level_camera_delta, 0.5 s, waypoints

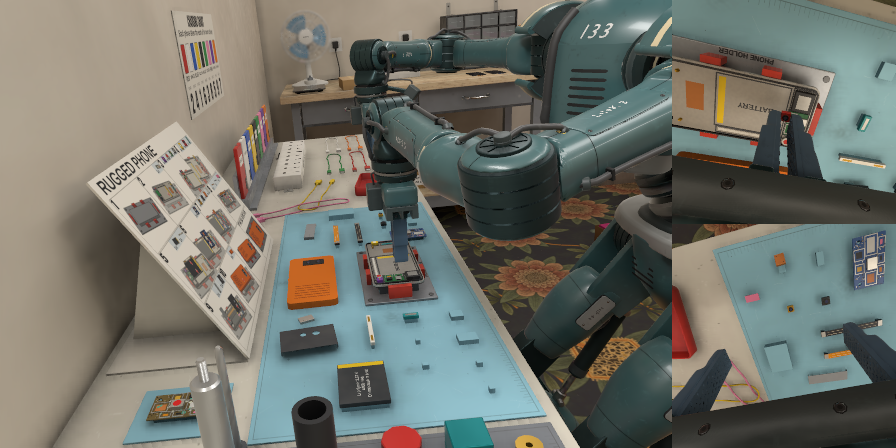R 59 275 1105, 0 100 0, 3 0 -100, 110. L 69 344 769, 0 100 -1, 3 -1 -100, 8. Base. Camera 408, -3 35 94, 100 9 0

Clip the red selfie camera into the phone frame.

R500500500500500500500 L503506616500500500499 B500500500
